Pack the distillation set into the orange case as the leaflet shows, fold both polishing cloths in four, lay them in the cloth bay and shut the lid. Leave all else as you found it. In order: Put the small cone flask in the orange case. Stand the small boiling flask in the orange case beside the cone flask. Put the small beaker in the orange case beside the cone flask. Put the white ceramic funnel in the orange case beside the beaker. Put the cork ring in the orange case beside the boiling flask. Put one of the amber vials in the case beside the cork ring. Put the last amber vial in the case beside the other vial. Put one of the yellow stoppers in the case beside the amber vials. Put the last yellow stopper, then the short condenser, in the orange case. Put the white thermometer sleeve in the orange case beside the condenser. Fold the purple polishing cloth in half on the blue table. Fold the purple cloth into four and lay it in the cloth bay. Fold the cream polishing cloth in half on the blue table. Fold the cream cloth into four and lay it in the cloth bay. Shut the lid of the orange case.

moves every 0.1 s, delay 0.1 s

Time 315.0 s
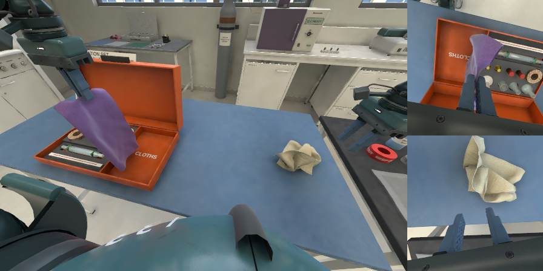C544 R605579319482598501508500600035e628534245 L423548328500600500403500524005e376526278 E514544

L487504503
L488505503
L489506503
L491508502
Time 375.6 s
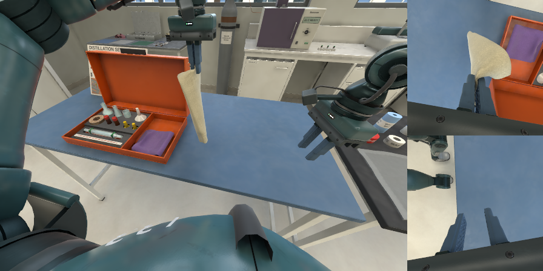C544 R566574306485599501500499600031e625529251 L493542356506600499403506525004e432505312 E514544

hold
hold
hold
hold
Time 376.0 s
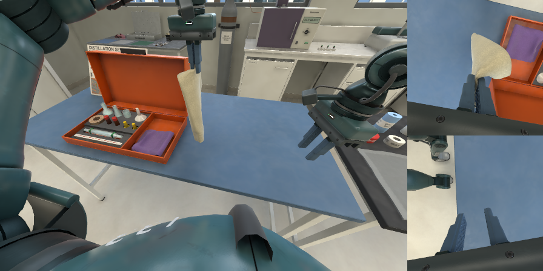C544 R566574306485599501500499600031e625529251 L493542356506600499403506525004e432505312 E514544

hold
hold
hold
hold
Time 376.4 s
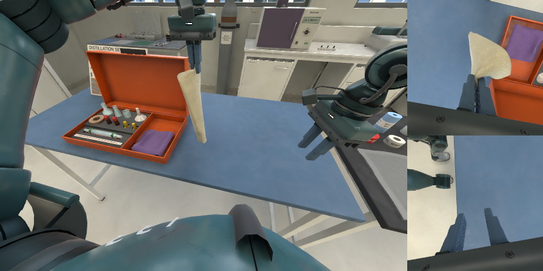C544 R566574306485599501500499600031e625529251 L493542356505600499403506525004e432505312 E514544

hold
hold
hold
hold
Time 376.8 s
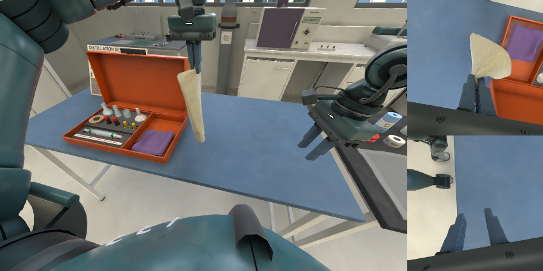C544 R566574306485599501500499600031e625529251 L493542356505600499403506525004e432505312 E514544

hold
hold
hold
hold
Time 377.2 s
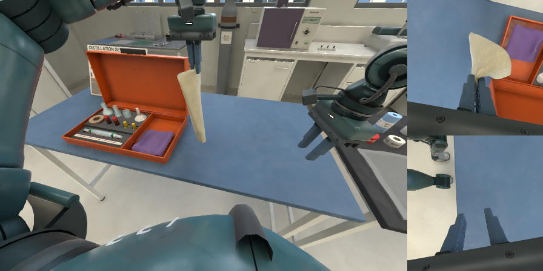C544 R566574306485599501500499600031e625529251 L493542356506600499403506525004e432505312 E514544

hold
hold
hold
hold
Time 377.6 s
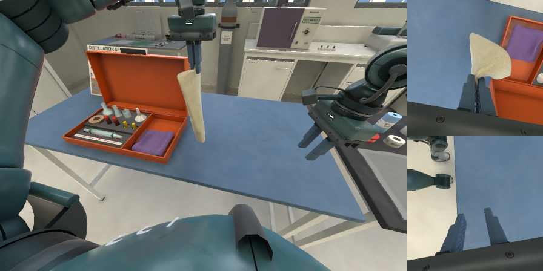C544 R566574306485599501500499600031e625529251 L493542356506600499403506525004e432505312 E514544

hold
hold
hold
hold
hold
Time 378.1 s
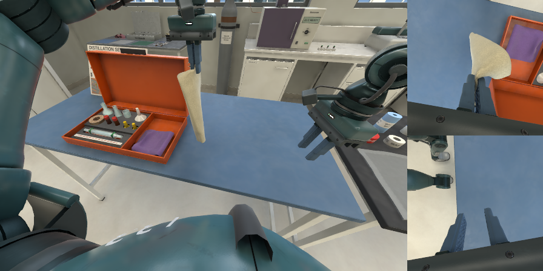C544 R566574306485599501500499600031e625529251 L493542356505600499403506525004e432505312 E514544

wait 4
L495500502
L488500504
L480499506
L476499508
L475499509e485500496
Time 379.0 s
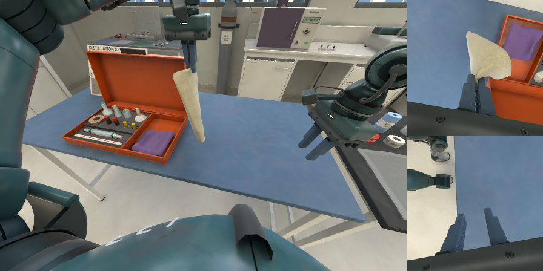C544 R566574306485599501500499600031e625529251 L489542357506600499403506525004e429506312 E514544

L475499509e486500496
L475498508e486501496
L474499508
L474500508
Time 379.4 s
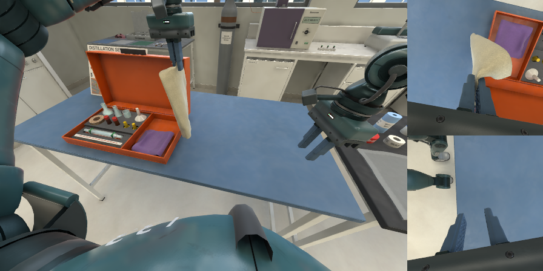C544 R566574306485599501500499600031e625529251 L478541361506600499403506525004e423506310 E514544

L475500509500500499500
L475500509
L474500509
L474501509
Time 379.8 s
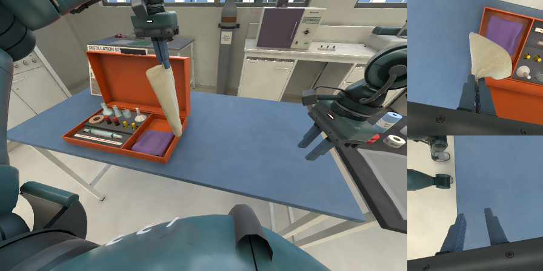C544 R566574306485599501500499600031e625529251 L467541364506600499403507525004e418508309 E514544

L475501509
L475501510
L475501509
L475502509
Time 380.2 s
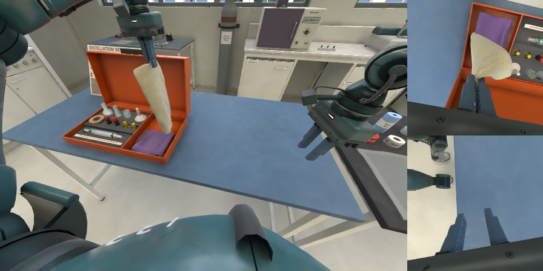C544 R566574306485599501500499600031e625529251 L456541368506600499403506525004e414509308 E514544

L475503509
L475505509
L475506508
L475507508
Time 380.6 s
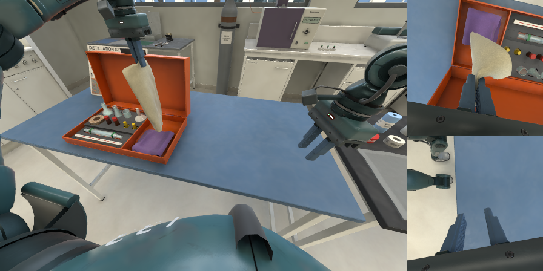C544 R566574306485599501500499600031e625529251 L445543372506600499403506525004e411511308 E514544

L477507508
L482506506
L487505504
L493503502
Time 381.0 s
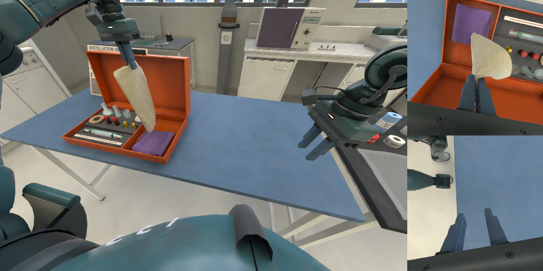C544 R566574306485599501500499600031e625529251 L436546375506600499403506525004e409513308 E514544

L498501501499500500500
hold
hold
hold
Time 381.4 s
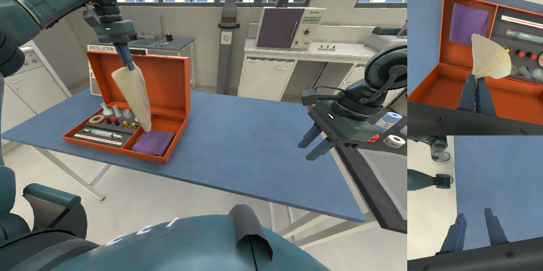C544 R566574306485599501500499600031e625529251 L434547376506600498403506525004e409514308 E514544

hold
hold
hold
hold
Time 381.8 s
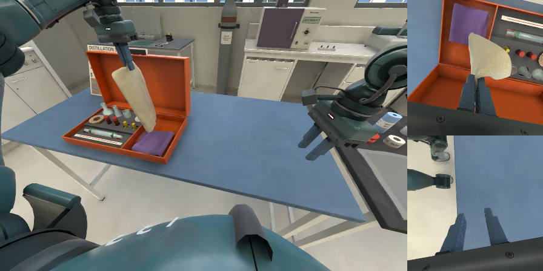C544 R566574306485599501500499600031e625529251 L434546376506600498403506525004e409514308 E514544

hold
hold
hold
hold
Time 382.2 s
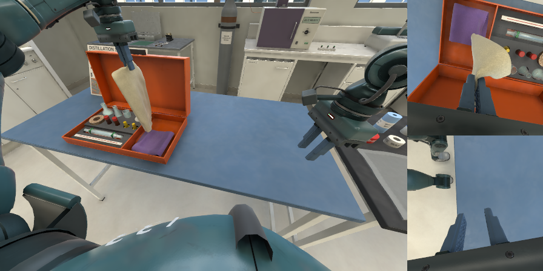C544 R566574306485599501500499600031e625529251 L434546376506600498403506525004e409514308 E514544

hold
hold
hold
hold
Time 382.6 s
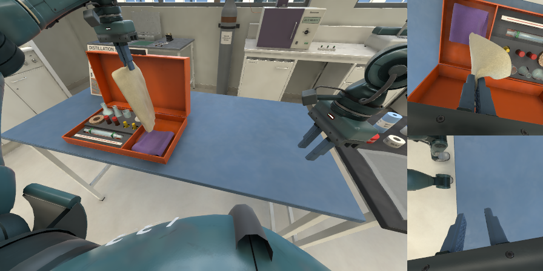C544 R566574306485599501500499600031e625529251 L434546376506600498403506525004e409514308 E514544

hold
hold
hold
hold
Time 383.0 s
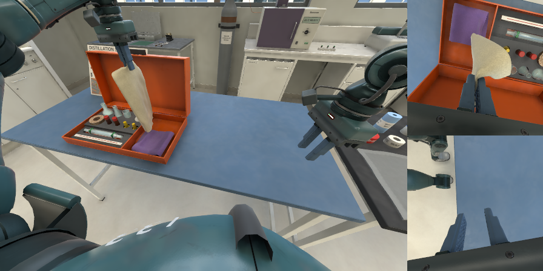C544 R566574306485599501500499600031e625529251 L434546376506600498403506525004e409514308 E514544

hold
hold
hold
hold
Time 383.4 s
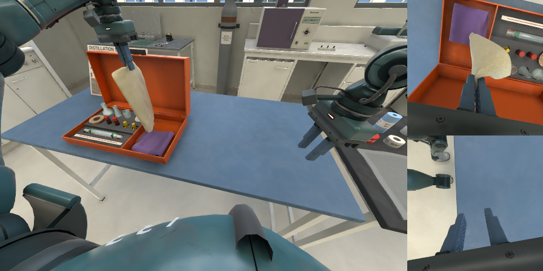C544 R566574306485599501500499600031e625529251 L434546376506600498403506525004e409514308 E514544

hold
hold
hold
hold
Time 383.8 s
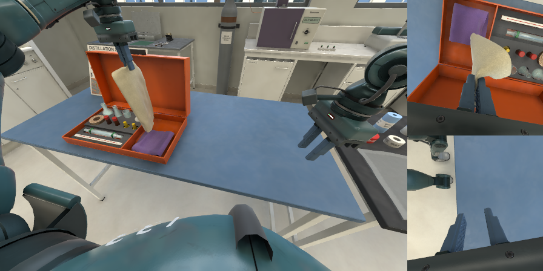C544 R566574306485599501500499600031e625529251 L434546376506600498403506525004e409514308 E514544

hold
L499504500
L497508501
L492511502
L488512503
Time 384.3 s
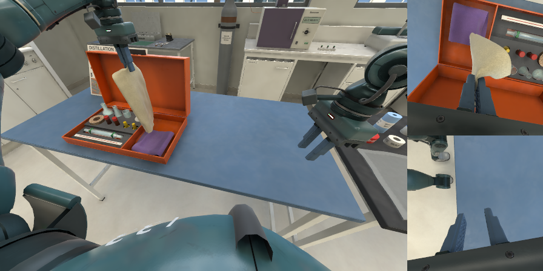C544 R566574306485599501500499600031e625529252 L433548376506600498403506525004e408514308 E514544

L489513503
L493514502
L503513499e496501498
L511512497
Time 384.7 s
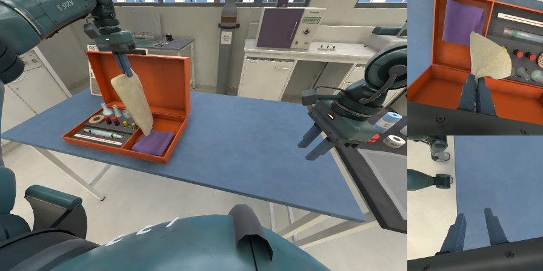C544 R566574306485599501500499600031e625529251 L429554377506600498403506525004e406517308 E514544

L515511496
L515512496
L515512496
L516511496
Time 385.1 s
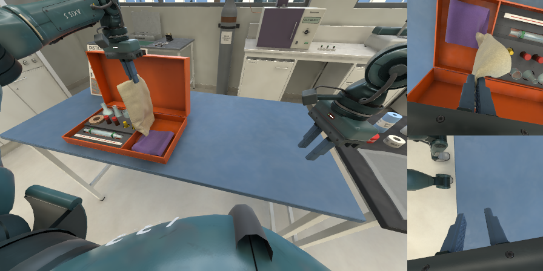C544 R566574306485599501500499600031e625529251 L435559376506600498403506525004e405518307 E514544

L516511496
L516512496
L515512496
L515511496
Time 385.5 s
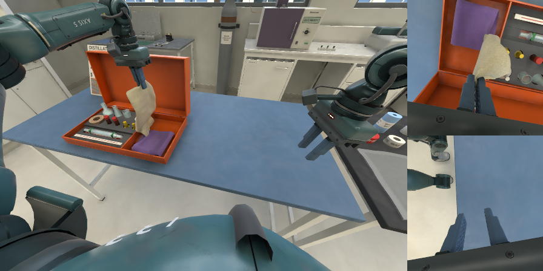C544 R566574306485599501500499600031e625529251 L441564374506600498403506525004e405519308 E514544

L515511496501500500500
L516512496
L515512496500500500500
L515512497
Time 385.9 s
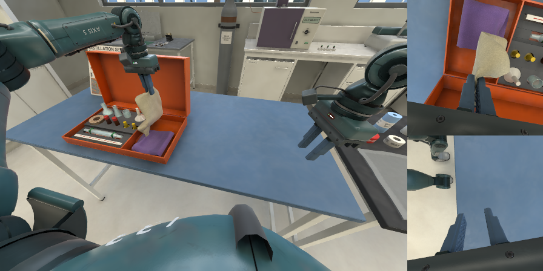C544 R566574306485599501500499600031e625529251 L448568372506600499403506525004e406521309 E514544

L515512497
L515513496
L514512496
L515512496
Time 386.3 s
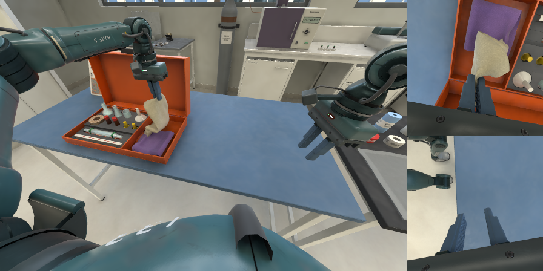C544 R566574306485599501500499600031e625529251 L454573371506600499403506525004e407522310 E514544

L514513496
L514513496
L513513497
L513514497
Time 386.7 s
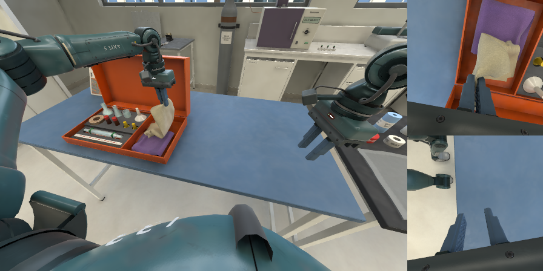C544 R566574306485599501500499600031e625529251 L461579369506600499403506525004e409524311 E514544

L513515497
L512515497
L509512498
L506508498
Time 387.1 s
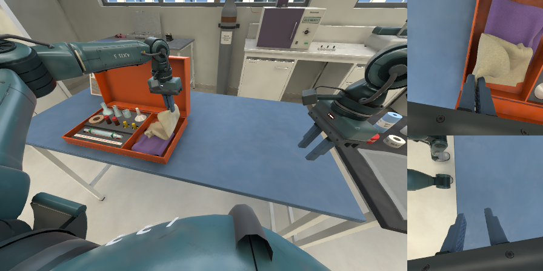C544 R566574306485599501500499600031e625529251 L466585368506600498403506525004e411526313 E514544

L504504499
hold
L500500500
hold
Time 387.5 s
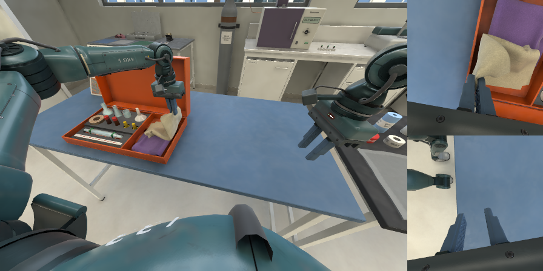C544 R566574306485599501500499600031e625529251 L468588367506600498403506525004e412527314 E514544

L500499500
L502497500
L504495499
L506492499500500501500
L507490498
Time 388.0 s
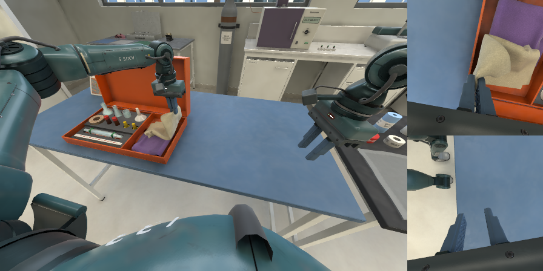C544 R566574306485599501500499600031e625529251 L469586367506600498403506525004e413526314 E514544

L507489498
L508489498e505492500
L509489498e506491500
L509490498
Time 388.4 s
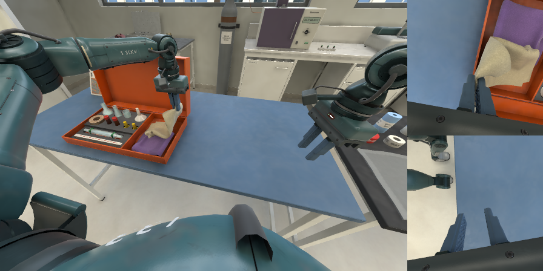C544 R566574306485599501500499600031e625529251 L472582366506600498403506525004e415524314 E514544

L509491497
L509491497
L510491497
L510491498
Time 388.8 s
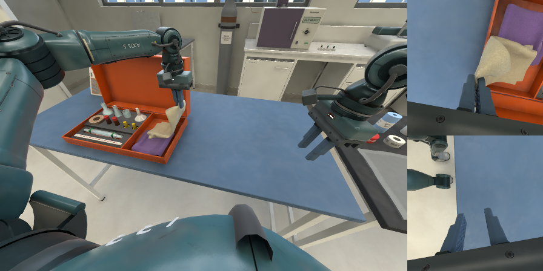C544 R566574306485599501500499600031e625529251 L476578365505600498403506525004e417521315 E514544

L508493498
L505496499
L503498499
L501499500
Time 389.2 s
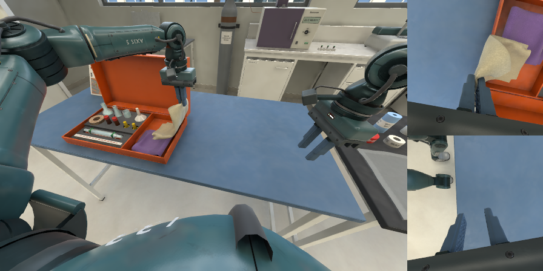C544 R566574306485599501500499600031e625529251 L479575364505600498403506525004e420520315 E514544

hold
hold
hold
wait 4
L497501501
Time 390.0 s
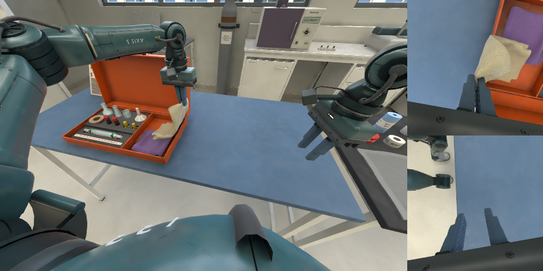C544 R566574306485599501500499600031e625529251 L479575364505600498403506525004e420520315 E514544

L494501501
L490501502
L488501503
L487501504
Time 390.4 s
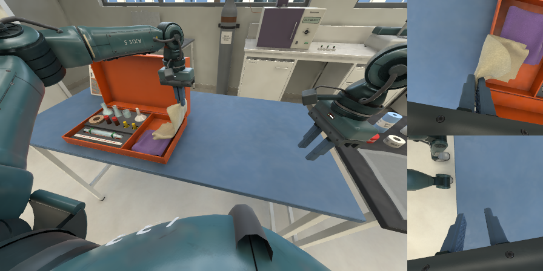C544 R566574306485599501500499600031e625529251 L477575365506600498403506525004e418520315 E514544

L486502504
L486502503
L487503503
L488504503
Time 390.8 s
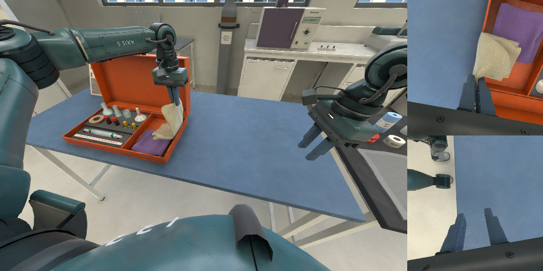C544 R566574306485599501500499600031e625529251 L471576366505600498403506525004e415521314 E514544

L488505503
L488506503
L488506503
L491505503
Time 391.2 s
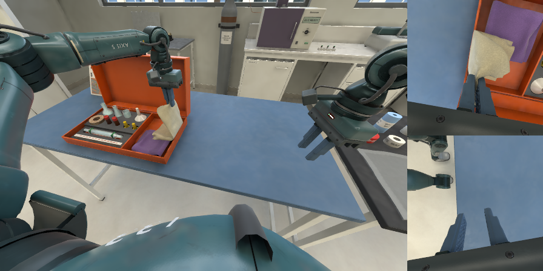C544 R566574306485599501500499600031e625529251 L466578368505600498403506525004e412523313 E514544

L494504502
hold
L499501500
hold
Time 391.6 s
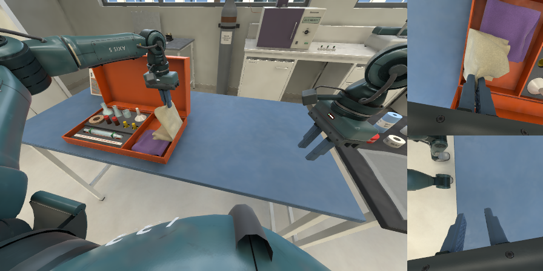C544 R566574306485599501500499600031e625529251 L463580368505600498403506525004e411524312 E514544

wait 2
L502502500
L504503499
L506505499501500499500
L507507498
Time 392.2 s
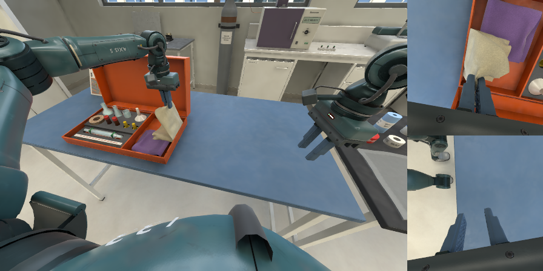C544 R566574306485599501500499600031e625529251 L464581368505600498403506525004e411524312 E514544

L507508498
L507508498
L506509499
L504510499
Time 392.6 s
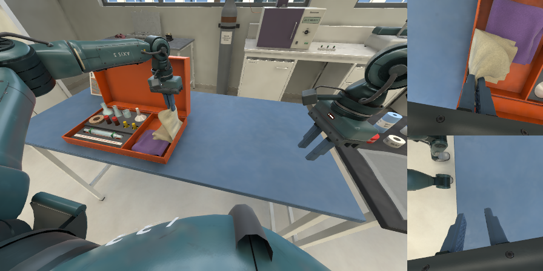C544 R566574306485599501500499600031e625529251 L467584367506600499403506525004e411525313 E514544

L503510499
L502510499
L502511500
L501511500
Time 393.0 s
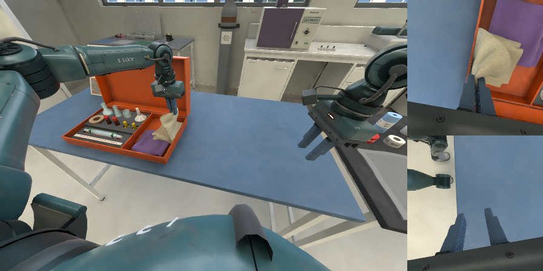C544 R566574306485599501500499600031e625529251 L468588367506600499403506525004e412527314 E514544

L501508500
L501505500
hold
L500501500
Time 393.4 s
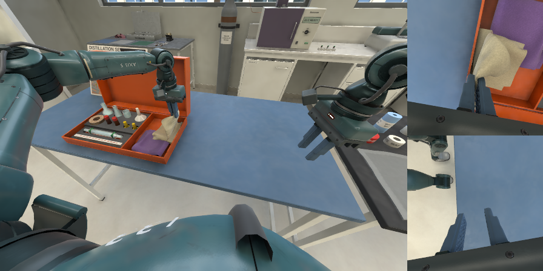C544 R566574306485599501500499600031e625529251 L469592367506600499403506525004e412528314 E514544

hold
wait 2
L500499500
L499495500
L497489501
